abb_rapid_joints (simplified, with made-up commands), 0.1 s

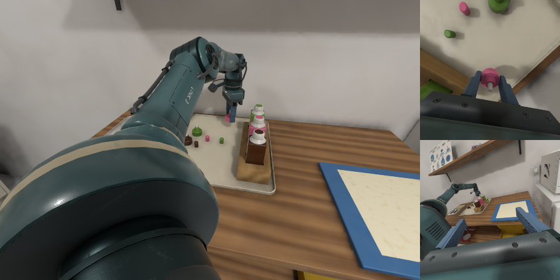R joints 18 38 40 123 -59 91 -19, 337 -280 266, 36 93 -7, 93 -37 -7, 110. L joints -60 132 3 36 -25 76 128, 475 644 58, 0 1 -100, 27 96 1, 39. Torso joints 237. Base. Head 61 34. Camera 72 78 404, 40 73 -56, 88 -48 0
T_ROB_R: MoveAbsJ [17.5,37.7,40.2,122.9,-58.6,90.9,-18.7], v10, fine, tool0;
T_ROB_R: g_MoveTo 110.0;
T_ROB_L: MoveAbsJ [-60.5,132.3,2.6,35.9,-24.9,76.1,127.5], v10, fine, tool0;
T_ROB_L: g_MoveTo 38.8;
Set_torso [237.4];
Set_base [0.0,0.0,0.0];
Set_head [61.5,33.8];

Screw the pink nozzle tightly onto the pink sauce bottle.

T_ROB_R: MoveAbsJ [17.5,37.7,40.3,122.9,-58.6,90.9,-18.7], v10, fine, tool0;
T_ROB_L: MoveAbsJ [-49.3,134.2,-1.1,42.6,-27.8,78.8,128.6], v500, fine, tool0;
T_ROB_L: g_MoveTo 35.3;
Set_base [-0.1,-0.2,0.0];
